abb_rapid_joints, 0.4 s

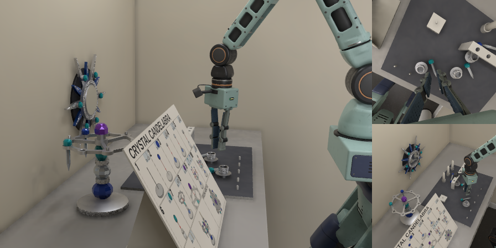R joints 2 24 -13 120 8 36 -66, 435 -95 904, 1 -1 -100, 72 -70 2, 20. Torso joints 354. Base. Camera 338 1184 1268, 15 -96 -23, -99 -16 2
MoveAbsJ [1.6,24.0,-13.0,120.0,8.1,35.9,-65.9], vmax, fine, tool0;
g_MoveTo 19.5;
Set_torso [354.0];
Set_base [0.0,0.0,0.0];

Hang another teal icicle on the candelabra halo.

MoveAbsJ [5.5,27.4,-11.3,120.8,9.2,32.9,-71.3], vmax, fine, tool0;
Set_base [0.0,0.1,0.0];
